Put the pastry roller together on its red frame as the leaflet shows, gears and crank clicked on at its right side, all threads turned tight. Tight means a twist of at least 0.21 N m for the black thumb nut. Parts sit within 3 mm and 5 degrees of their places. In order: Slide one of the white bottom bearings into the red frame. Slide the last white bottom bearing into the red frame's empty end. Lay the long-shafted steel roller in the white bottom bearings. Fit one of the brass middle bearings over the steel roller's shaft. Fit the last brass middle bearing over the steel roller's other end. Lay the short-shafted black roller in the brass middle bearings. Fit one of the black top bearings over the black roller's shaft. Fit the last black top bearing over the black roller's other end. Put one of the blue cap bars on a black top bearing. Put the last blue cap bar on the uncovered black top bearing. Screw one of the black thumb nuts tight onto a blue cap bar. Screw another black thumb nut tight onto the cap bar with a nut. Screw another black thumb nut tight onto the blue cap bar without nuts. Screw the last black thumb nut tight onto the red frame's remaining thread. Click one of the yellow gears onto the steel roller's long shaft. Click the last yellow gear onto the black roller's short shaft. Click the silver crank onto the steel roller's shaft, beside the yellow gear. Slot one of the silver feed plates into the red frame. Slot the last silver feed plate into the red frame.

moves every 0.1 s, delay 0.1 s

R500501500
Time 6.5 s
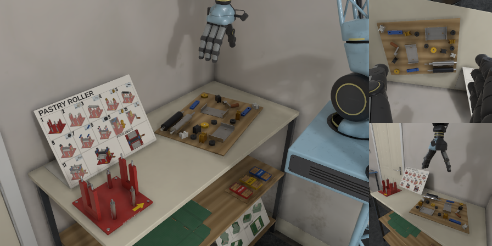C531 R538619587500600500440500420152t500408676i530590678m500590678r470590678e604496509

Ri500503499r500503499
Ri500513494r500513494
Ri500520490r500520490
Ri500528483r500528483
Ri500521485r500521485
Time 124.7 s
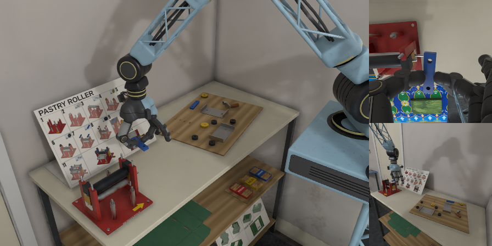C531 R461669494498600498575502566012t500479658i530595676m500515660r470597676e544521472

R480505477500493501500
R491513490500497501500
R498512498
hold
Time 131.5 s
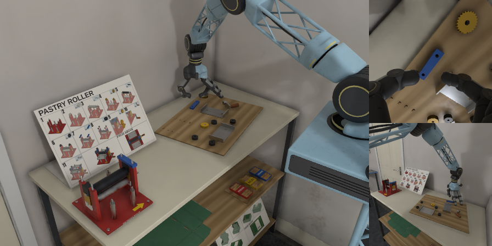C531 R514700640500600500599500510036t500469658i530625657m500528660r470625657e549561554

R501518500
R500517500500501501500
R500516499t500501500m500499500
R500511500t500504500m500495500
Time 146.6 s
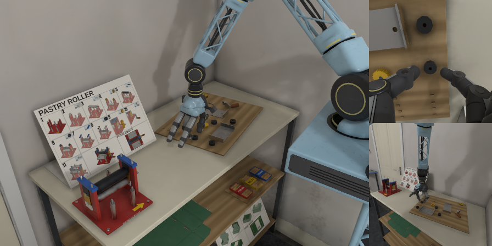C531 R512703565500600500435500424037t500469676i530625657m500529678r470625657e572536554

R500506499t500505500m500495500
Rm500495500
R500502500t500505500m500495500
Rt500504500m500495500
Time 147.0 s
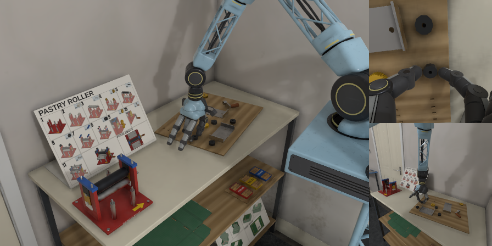C531 R512706565500600500435500424028t500473676i530625657m500524678r470625657e570538554

R500502500t500504500m500495500
Rt500501500m500497499
Rt500510497i500495504m500484494r500495504
Rt500518493i500493506m500472487r500493506
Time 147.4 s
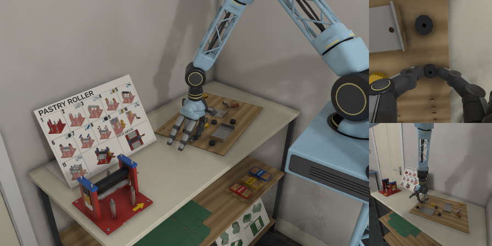C531 R512706565500600501435500424023t500475676i530625657m500521678r470624657e570538554

Rt500522490i500493506m500467483r500493506
R500494500i500492506m500468484r500492506
R500485500t500522491i500492506m500467484r500492506
R500479500i500492506r500492505
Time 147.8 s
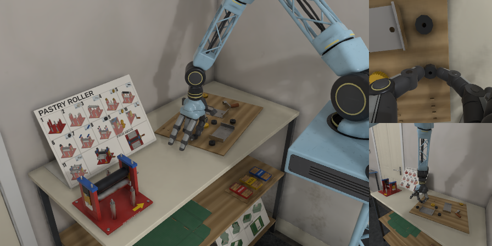C531 R512705565500600501435500424019t500477675i530615664m500520677r470615664e570538554

R501481499i500492505r500492505
R500488500i500492505r500492505
R500496500i500492505r500492505
Ri500492505m500466484r500492505
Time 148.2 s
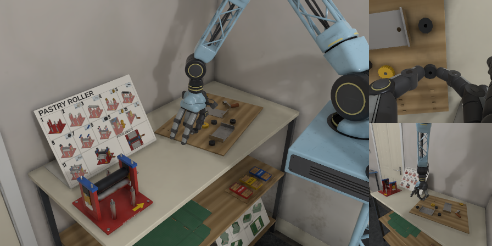C531 R513698565500600501435500424019t500477675i530606671m500520678r470606671e574532552

Ri500493503r500492504
hold
hold
Ri500497501r500497501
hold
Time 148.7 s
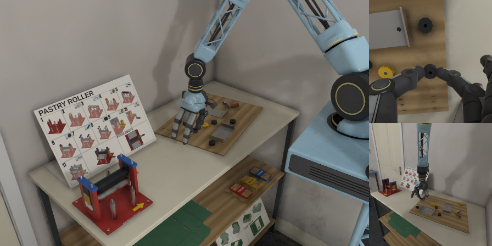C531 R512698565500600501435500424019t500477675i530596675m500520678r470596676e575533552

hold
R495498494500494500500
R489495487500488500500
R481491478500481500500
R475487470500474500500
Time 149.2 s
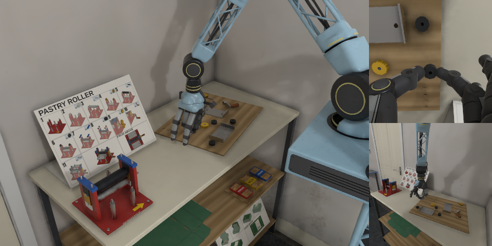C531 R509696561500600500444500417019t500477675i530595676m500520678r470595676e574532552

R468483461499466500500
R463480456499460500500
R460479453499458500500
R458479451500457500500e487508498
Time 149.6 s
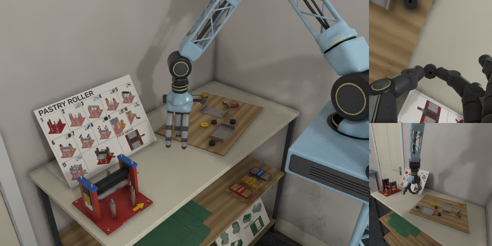C531 R495688545500600500492500400019t500477675i530595676m500520678r470595676e571532550

R458479450500457499500
R459479451500457499500
R459479451499457500500
R459479451499456500500
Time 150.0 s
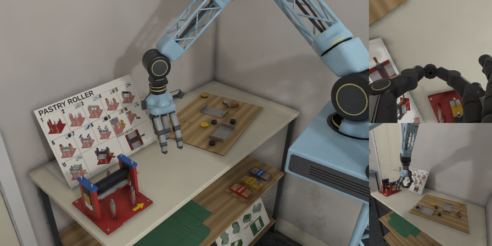C531 R478679524502600500553499415019t500477675i530595676m500520678r470595676e564537548

R458479451500456500500
R459479451500457500500
R461480453500459500500e471520487
R465482458500463500500e473520487
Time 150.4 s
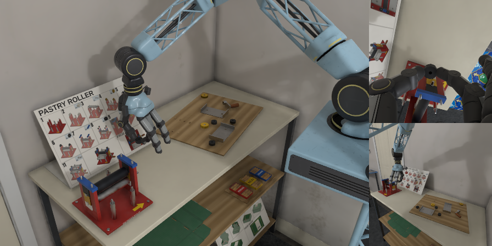C531 R460669504502600501593498464019t500477675i530595676m500520678r470595676e552544544

R471490466500470500500
R478498474500477500500
R488506485500487500500
R496510495500495501500
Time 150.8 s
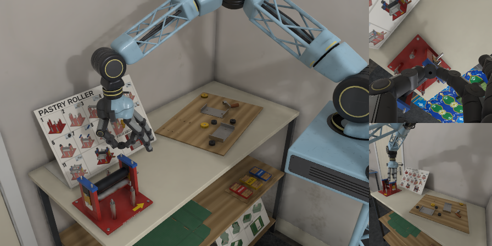C531 R448666491503600502600497504019t500477675i530595676m500520678r470595676e542552539

R500509500
hold
R500501500
hold
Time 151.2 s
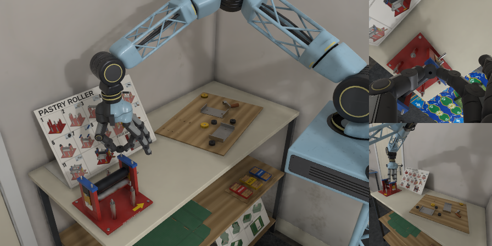C531 R448668490502600502600498506019t500477675i530595676m500520678r470595676e540554538

hold
hold
R501505500
R502510500
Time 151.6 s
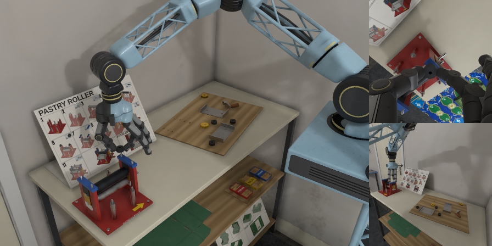C531 R448668490502600502600498505019t500477675i530595676m500520678r470595676e540554539

R502512500
R501511500
hold
R500503500
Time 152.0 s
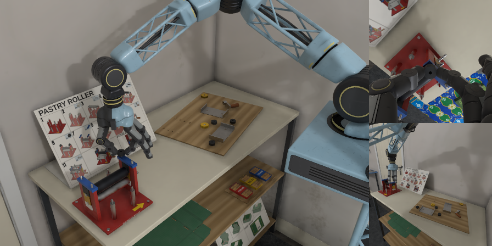C531 R449672490502600502600498505019t500477675i530595676m500520678r470595676e539555539

hold
hold
R500501501500508500500t500520493m500468485
R500501501500517500500t500518493m500470486
R500501501500530500500m500471487e500492493
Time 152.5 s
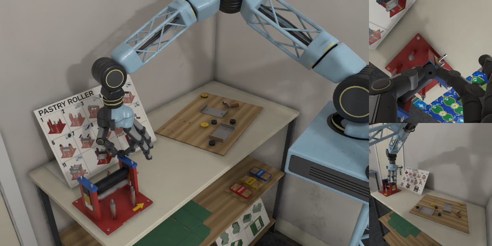C531 R449672490502600502600498498019t500477675i530595676m500520678r470595676e539555538

R500501501500540500500t500517493m500472487
R500501501500545500500t500517494m500472488
R500501501500547500500m500473488
R500501501500548499500t500516494e501487486
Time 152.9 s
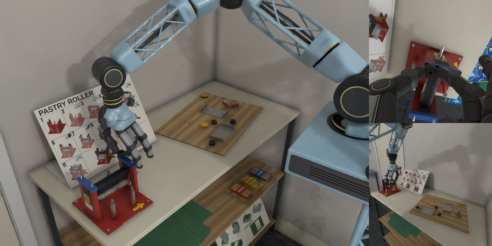C531 R448672490503600500583498444020t500477675i530595676m500520678r470595676e539551534

R500501501500549499500
R501501501500549500500
R501501501500548500500
R501501501500548500500e502486485
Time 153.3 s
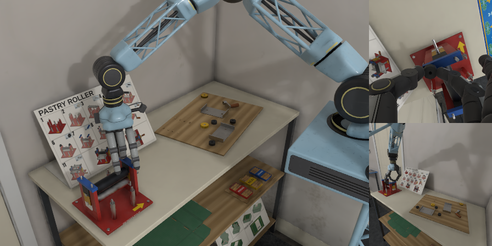C531 R448672490502600498526498403020t500477675i530595676m500520678r470595676e539545528

R501502501500548500500
R501502501500548500500
R501501500500548499500
R501502500500548499500
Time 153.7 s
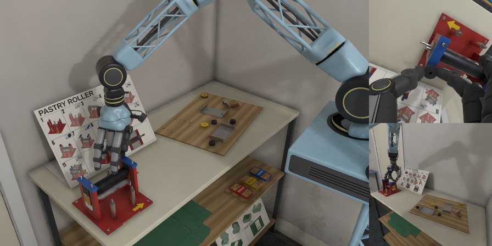C531 R448672490501600497458497409020t500477675i530595676m500520678r470595676e539540521

R501502500500548500500
R502501500500548500500
R502502500500549500500
R501502500500550500500e501489477
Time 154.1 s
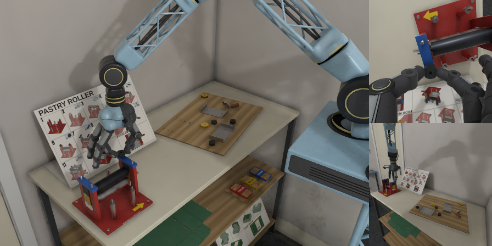C531 R448672490499600497409497459020t500477675i530595676m500520678r470595676e540534511

R501502500500550500500
R501502500500550499500
R501502500500550499500
R501502500501550500500
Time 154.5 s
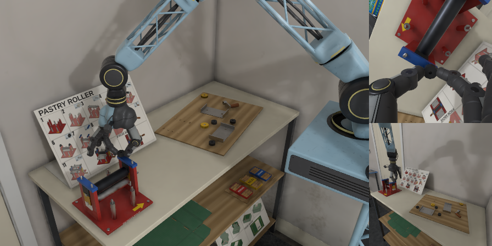C531 R448672490497600498405498531020t500477675i530595676m500520678r470595676e539531501

R502502500501550500500
R501502500500550500500
R501502500500549500500
R501502500500549499500
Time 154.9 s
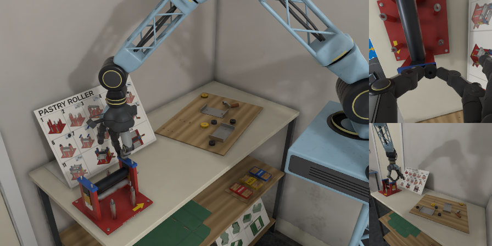C531 R448672490496600500450498586020t500477675i530595676m500520678r470595676e539528489

R501502500501550499500e497500475
R501502500501550500500
R501502500501550500500
R501502500500550500500
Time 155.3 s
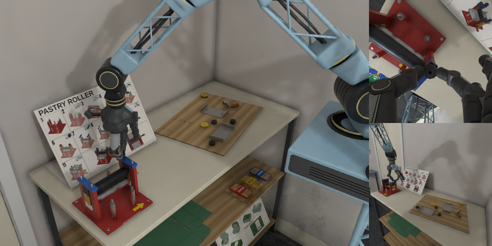C531 R448672490498600503520498598020t500477675i530595676m500520678r470595676e537528478

R501503500500550499500
R501502501500550499500
R501502501501550500500
R501503501501551500500
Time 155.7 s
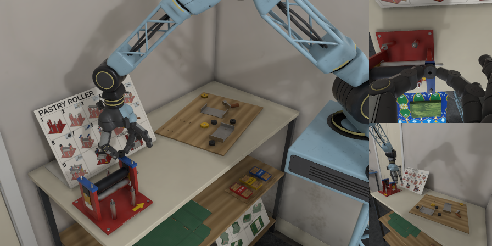C531 R448672490501600503580498559020t500477675i530595676m500519678r470595676e535530468

R501502501501549500500
R501502501500544499500m500475489
R501503501500536499500t500509497m500485495
R501503501500525499500t500501500m500498500e498507484
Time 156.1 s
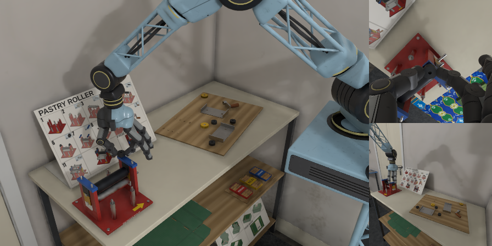C531 R448672490502600502600498496020t500476675i530595676m500519678r470595676e534533458

R501502501500515500500t500499500m500501500
Re499503490
Rt500499500
Rm500501500
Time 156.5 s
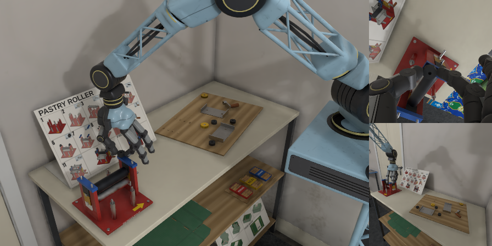C531 R448672490502600501597498477024t500474676i530595676m500521678r470595676e533535453

Rt500496500m500504500
hold
hold
R500500500500492500500t500499500i500512494m500502500r500512494e502500494
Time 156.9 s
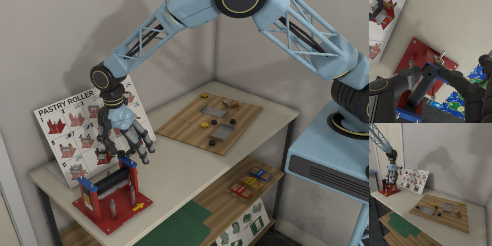C531 R448672490503600501597498477030t500471676i530595676m500525678r470595676e533536453

R500499500500483501500i500517491m500502500r500517491
R500497499499471502500i500517490r500517490
R500496500499461502500i500516489r500516489
R500497500499454501500i500513490r500513490
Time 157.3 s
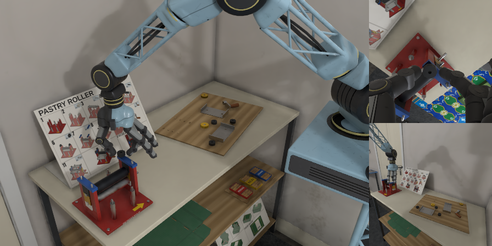C531 R448671490501600501600499508033t500471676i530612667m500527678r470611667e534535453

R500499499499451500500i500510492r500510493
R499500500499450500500r500506495
R500500501499450500500i500503498
R501501501499451500500
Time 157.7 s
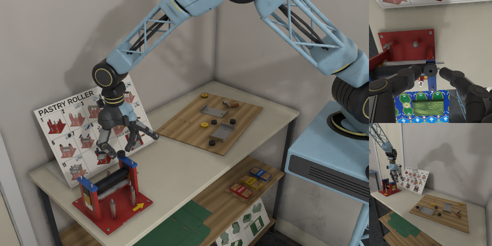C531 R448671490500600501570500571033t500471676i530623658m500527678r470623658e536531463

R500501500499451500500r500501499
R500500500499450501500
R500500500499450501500
R501501500500450500500
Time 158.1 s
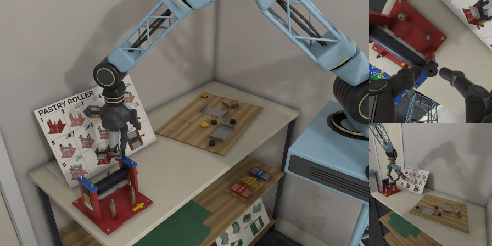C531 R448671490499600500504500600033t500471676i530625657m500527678r470624657e537529473

R500501501500450500500
R500501500500451500500
R500501501499451500500
R501501500499450500500
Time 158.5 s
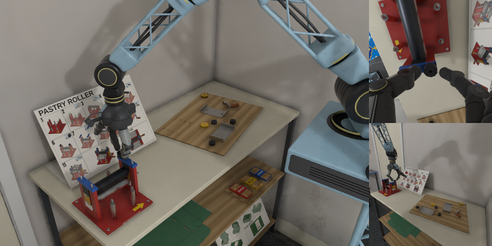C531 R448671490500600500437500577033t500471676i530625657m500527678r470624657e537528482

R500501501500450500500
R501501500500451500500
R500501500500451500500
R500501501499450500500
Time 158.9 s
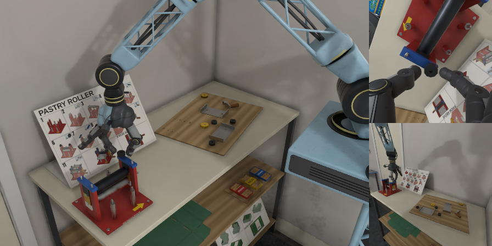C531 R448671490500600500401500515033t500471676i530625657m500527678r470624657e538529492

R500500501499450500500
R500501500500450500500
R500501500500450500500
R500502500500451500500
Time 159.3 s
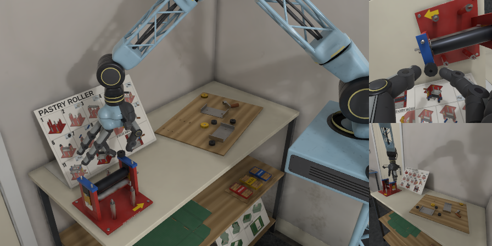C531 R448671490500600500417500444033t500471676i530625657m500527678r470624657e539531501

R500501501499451500500
R501501500499450500500
R500501500500450500500
R500501500500451500500
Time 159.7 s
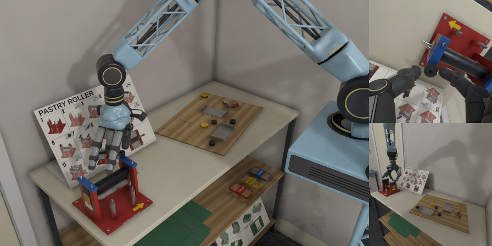C531 R449671490500600500475500403033t500471676i530625657m500527678r470624657e539534511

R500501500500452500500
R500501501500453500500
R500501500500453500500
R500501500499452500500
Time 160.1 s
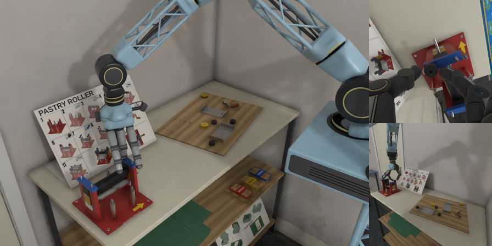C531 R448671490501600500544500410033t500471676i530625657m500527678r470624657e540538519

R500503500499452500500
R500503501500453500500e502514522
R501504500500455500500
R501504500500458500500e501518523
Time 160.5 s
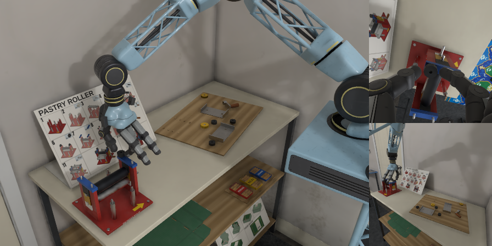C531 R448671490501600500591500460033t500471676i530625657m500527678r470624657e540544528

R500503500500466500500t500503500m500497500e501516519
R499503500500477500500t500505500m500495500
R500502499500487500500m500495500
Rt500505500m500495500
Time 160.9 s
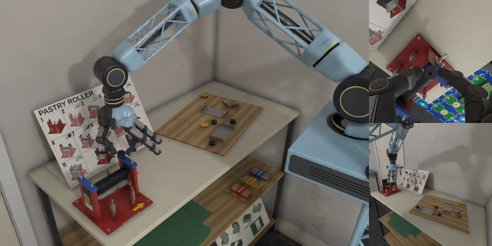C531 R448672490501600500600499503027t500474676i530625657m500524678r470624657e540551536

R500501501500499501500t500505500m500499500
Rt500506498i500499501m500490497r500498502
R500501500500500500500t500512495i500495504m500479491r500494505
Rt500518492i500491507m500470486r500493506
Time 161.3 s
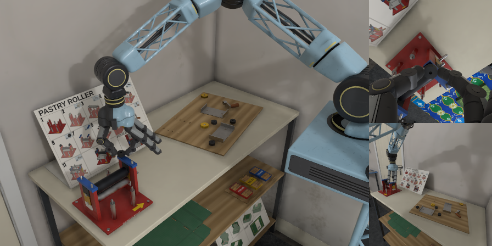C531 R448672490500600501600500505023t500476676i530624658m500522678r470623658e540551536

Rt500517493i500492506m500472487r500492506
R500500500500504500500t500517493i500492506m500472488r500492506
R500500500500512500500i500492505m500473489r500492506
R500500500500523500500t500516494i500492505r500492505
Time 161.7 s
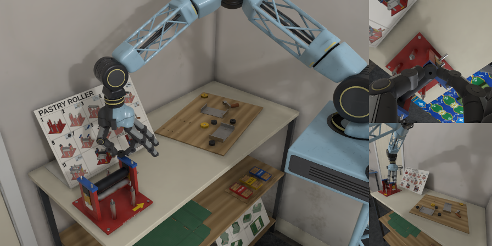C531 R448673490500600500600500501020t500477675i530614666m500521677r470614665e540551536

R500500500500535500500i500492505m500474489r500492505
R500500500500543500500i500492505r500492505
R500500500500546500500i500492505r500492505
R501500500500547500500i500491504r500492504e501486484
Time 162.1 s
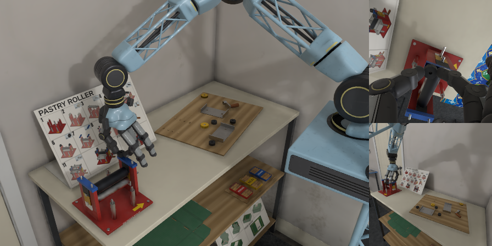C531 R448673490501600500587500451020t500477675i530604672m500521678r470604672e540547531

R500500500500548500500r500493503
R500500500500548500500i500495502r500495502
R500500500500548500500
R500501500500548500500
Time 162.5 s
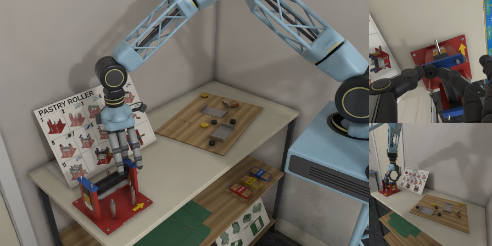C531 R448672490500600500535500406020t500477675i530596675m500521678r470596675e539541523

R500500501501548500500
R500500500501548500500
R500500500500549500500
R500500501500550500500
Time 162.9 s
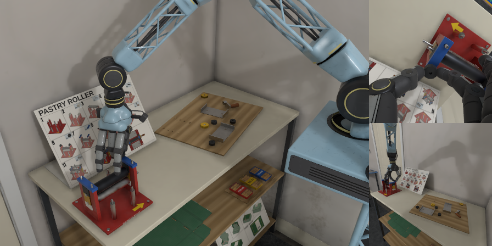C531 R448672490500600500465500406020t500477675i530595676m500521677r470596675e539536514

R500500501500550500500
R500500500500550500500
R501501501500550500500e500492480
R501500501500550499500
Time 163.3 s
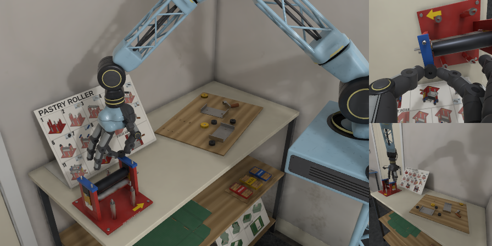C531 R448672490500600499411499454020t500477675i530595676m500521678r470596676e538533504

R501500500500550499500
R501501500501550500500
R501501501501550500500
R501500501500550500500
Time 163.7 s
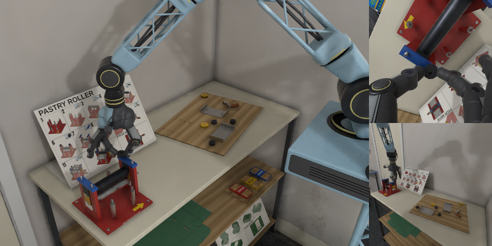C531 R448672490499600500403500525020t500477675i530595676m500521678r470596676e538530495

R501500501500549499500
R501500500500549499500
R501501500500550500500
R501501500501550500500
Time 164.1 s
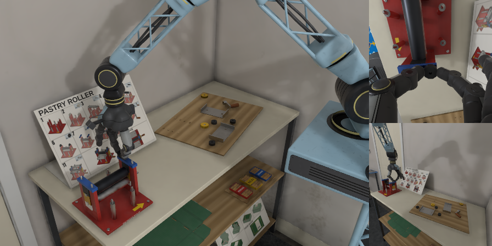C531 R448672490500600499444500583020t500477675i530595676m500521677r470596676e537529485

R501500500501550500500
R501501500500550500500
R501500500500550500500
R501500500500549499500
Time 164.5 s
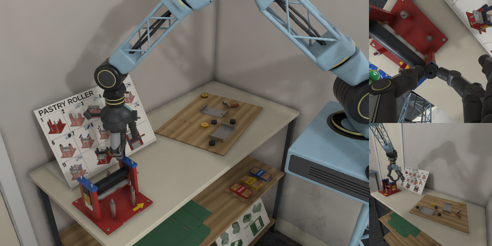C531 R448672490499600500515501599020t500477675i530595676m500521677r470596676e536529475

R501501500500549499500e499502479
R501501500501550500500
R501501500501550500500
R501501500501549500500
